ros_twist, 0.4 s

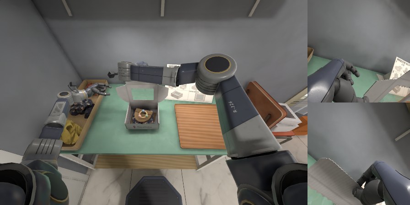R 654 70 329, 36 -25 -90, 93 -1 37, 0, tips 15 38 124, 17 49 125, 6 44 70, -10 40 62, -21 39 56. L 652 312 215, 11 -92 -37, -99 -10 -4, 34, tips 15 -13 124, 16 -80 125, 6 -44 74, -10 -40 66, -21 -39 60. Base. Head 0 49. Camera 113 2 706, 66 0 -75, 0 -100 0

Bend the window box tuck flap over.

right_twist: {linear: {x: -0.057, y: 0.000, z: -0.002}, angular: {x: 0.00, y: -0.14, z: 0.00}}
right_gripper: {position: 0.000}
right_thumb: {thumb_x: 0.000, thumb_y: 0.004, thumb_z: -0.001}
right_index: {index_x: 0.000, index_y: -0.003, index_z: 0.001}
right_middle: {middle_x: 0.002, middle_y: 0.000, middle_z: -0.008}
right_ring: {ring_x: 0.000, ring_y: 0.001, ring_z: -0.008}
right_little: {little_x: -0.001, little_y: 0.001, little_z: -0.005}
left_twist: {linear: {x: 0.008, y: -0.002, z: -0.003}, angular: {x: -0.09, y: 0.08, z: 0.05}}
left_gripper: {position: 0.034}
left_thumb: {thumb_x: 0.000, thumb_y: 0.000, thumb_z: 0.000}
left_index: {index_x: 0.000, index_y: 0.000, index_z: 0.000}
left_middle: {middle_x: 0.000, middle_y: 0.000, middle_z: 0.000}
left_ring: {ring_x: 0.000, ring_y: 0.000, ring_z: 0.000}
left_little: {little_x: 0.000, little_y: 0.000, little_z: 0.000}
cmd_vel: {linear: {x: 0.000, y: 0.000}, angular: {z: 0.000}}
head: {pan: 0.00, tilt: 0.00}
